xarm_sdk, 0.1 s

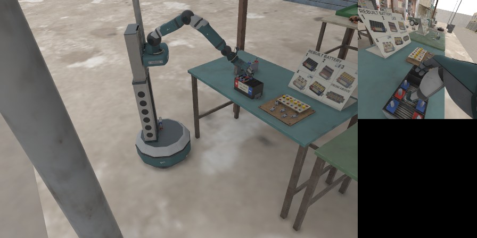R 744 -265 994, 41 26 -87, 56 -83 2, 70, tips 16 5 125, 22 90 126, 4 89 126. Base. Camera 293 -1965 1919, -4 79 -61, 100 -1 -9
arm.set_servo_cartesian([743.9, -264.7, 994.2, 178.9, -29.1, 34.5])
arm.set_gripper_position(616)
arm.move_thumb(15.5, 4.8, 125.1)
arm.move_index(21.5, 90.1, 126.3)
arm.move_middle(3.9, 88.8, 126.1)
base.move(0.0, 0.0, 0.0)

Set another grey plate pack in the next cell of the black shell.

arm.set_servo_cartesian([757.5, -229.9, 1002.4, 176.8, -23.9, 43.9])
arm.set_gripper_position(850)
arm.move_thumb(15.5, -12.2, 123.1)
arm.move_index(21.4, 103.2, 124.6)
arm.move_middle(3.9, 106.7, 125.1)
